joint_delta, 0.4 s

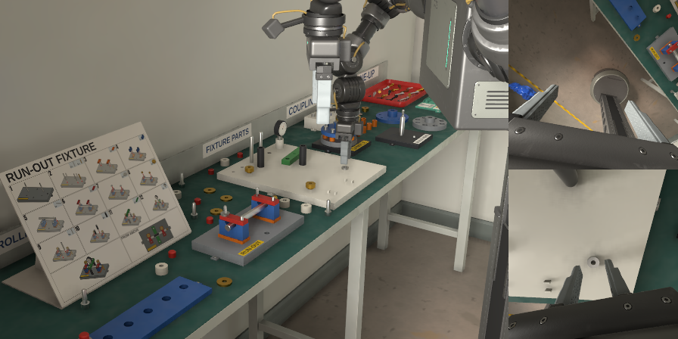R joints 72 81 -124 114 -42 -22 -50, 258 -511 36, 0 0 -100, -28 -96 0, 38. L joints 145 47 -124 128 -76 33 164, 400 330 442, 0 0 -100, 0 -100 0, 110. Torso joints 885. Base. Camera 486 1482 781, 2 -93 -37, -100 -2 0

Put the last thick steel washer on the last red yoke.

R465475492470548499489500 L500500500501500500500500 B500500500
